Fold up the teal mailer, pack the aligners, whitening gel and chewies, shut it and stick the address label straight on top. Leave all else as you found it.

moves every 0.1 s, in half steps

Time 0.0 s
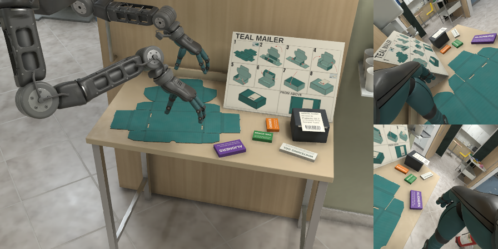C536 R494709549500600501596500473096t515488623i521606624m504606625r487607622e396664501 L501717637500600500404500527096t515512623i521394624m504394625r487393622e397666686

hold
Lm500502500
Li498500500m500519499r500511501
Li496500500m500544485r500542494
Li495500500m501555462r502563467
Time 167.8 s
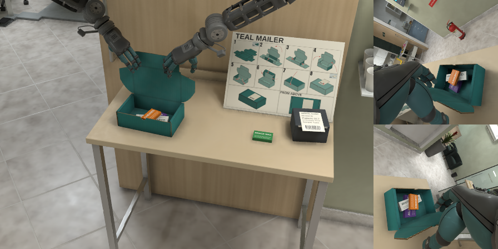C536 R491701603488591539404500471073t515503625i521590626m504591625r487591622e592604586 L441702621534591522447500585073t515497624i521409626m504409625r487408621e344603633

hold
R498508501 L500508500
R498518501 L500518500
R500530500500498500500 L499530498
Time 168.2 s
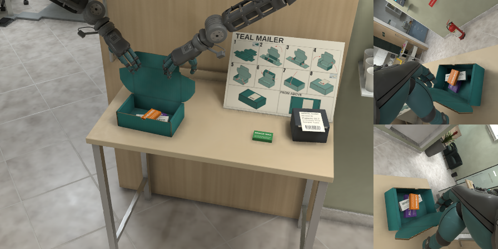C536 R491703603488591539404500471073t515503625i521590626m504591625r487591622e592605586 L441704621534591522447500585073t515497624i521409626m504409625r487408621e344604633

R499540498 L501540497
R499544498500502500500 L502544499500496500500
R497542497500508500500t500499500r500499500 L501540497500490500500t500499500i500499500r500501500
R495530498502518499500t500504500i500498500m500498500 L502528495501482497500i500501500
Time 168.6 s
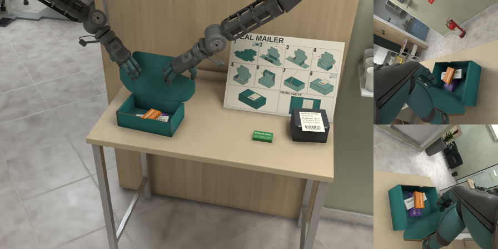C536 R491712603488591539404500472073t515503625i521590626m504591625r487591622e588611583 L442713621534591523444500583073t515497624i521409626m504409625r487409621e347609631

R493516499503528501500t500502500r500498500 L503518492501474497500i500502500m500502500r500502500
R492508493503532501500t501506500i500497500r500495500 L503508488502468499500t500495500i500501500m500501500r500505500
R492502493502534499500t501514500i499493500m501496500r500498500 L505502487502466499500t501489500i499504500m500503500
R491502491502534499500t502525498i499487500m501493499r500497500 L502500486502466499500t501479499i499509500m500505499
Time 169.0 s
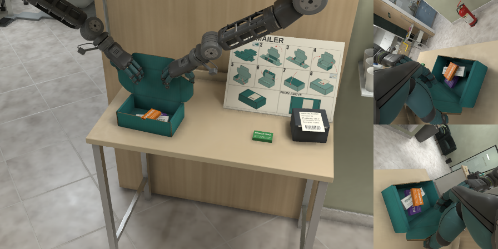C536 R489714602497591541400499493065t514507625i521586626m504588625r488590622e586618565 L442715619529591530428500569068t514494624i521411626m504411625r487412621e346610621

R491500491502534499500t502525498i499488500r500496500 L502500486500466500500t502472497i499514500m500507499
R489500490499532498500t502522496i500487498m500489499r500497500 L504500485498466501500t502478498i500510500
R485498491496532502500t502513497i500491498m500490499 L505498487496468502500t502483497i500511498m500511499r500510500
R482498495496532502500t502505499i500497499m500494500r499496500 L507498486496470502500t501491499m500510500r500515500
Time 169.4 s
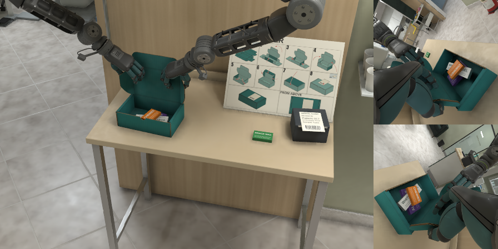C536 R488714600506591540401500516032t514526623i520570624m504576624r489590621e580622549 L442715616521591535414501551036t515473623i520425625m504420624r488414621e347610603

R480498496495530502500t501496501i501505501m500500501r499492500 L507500486495472504500t501495499i500504499m500508500r500511500
R481498497495528502500t502490501i501508501m500503501r499491500 L508500488495472504500t501501500i500499501m500502501r499507500
R487498499496524500500t502495501i501503501m500499501r499488500 L510498489495474502500t501505501i501497501
R489498500496522500500t503499500r499487500 L510498489496478502500t501507501i501497501m500499501r500501500
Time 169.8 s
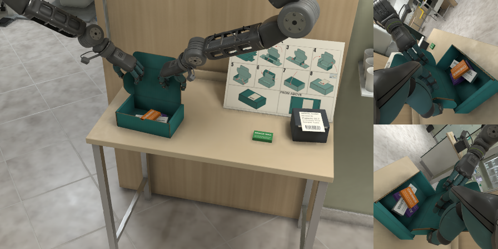C536 R485714598513593535406500535045t512516624i521576625m504576625r489582621e573625541 L443715614513593535406500533033t513475624i521428625m504426625r487425621e352609586

R489498500496520502500t503507500i500498500m500499500r498491500 L509498491496482502500t502503501i500499501r500504500
R493500499496514502500t504518497i499494499m500498499r498492500 L506500493496488502500t502494500i500503500m500501500r500506500
R495500498498508501500t504528494i499488497m500495498 L502500495498494501500t503486498i500507499m500503499
R497498499500500500500t504529492i499487497m500494498 L499500498498500501500t503478494i500511497m500506498
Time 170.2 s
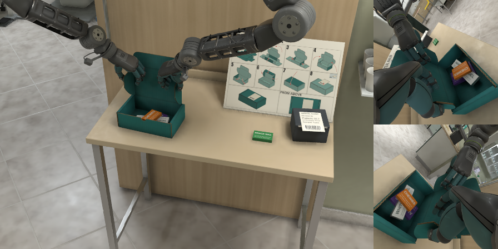C536 R483714598515594531410500544029t514527623i521568624m504573624r488573622e570626538 L444715612508594534403500525033t514476624i521430625m504427625r487431621e356609578

R500498496500494500500t503524493i500488498m500493499r500497500 L497498497500506500500t503479494i500510498
R502498495500492500500i500492499m500493500r500495500 L495498498500510500500t502482494i499508498m500504499
R504498494501490502500t501510497i500493499m500494500r500493500 L493498499500510500500t501491497i500503499
R503500492499490503500t501511496i500491497m500494499r500493500 L493498499500510500500t501493498
